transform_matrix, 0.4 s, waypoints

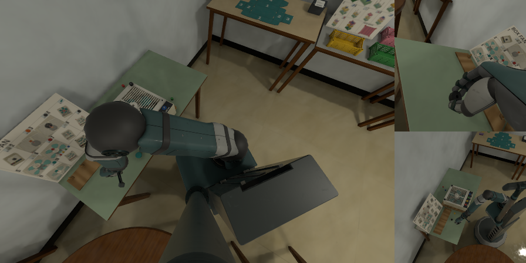R 198 535 829, 0 1 -100, 28 96 1, 16, tips 15 30 124, 25 61 126, 7 62 125. Base. Camera -8 152 1573, 34 -13 -93, -37 -93 0
matrix: -0.959 0.282 -0.003 0.198 0.282 0.959 0.008 0.535 0.005 0.007 -1.000 0.829; gripper: 0.016; thumb: 0.015 0.030 0.124; index: 0.025 0.061 0.126; middle: 0.007 0.062 0.125
base: 0.000 0.000 0.000

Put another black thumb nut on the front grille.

matrix: -0.901 0.434 0.000 0.264 0.434 0.901 0.006 0.464 0.003 0.005 -1.000 0.870; gripper: 0.000; thumb: 0.018 0.046 0.119; index: 0.023 0.051 0.123; middle: 0.006 0.057 0.123
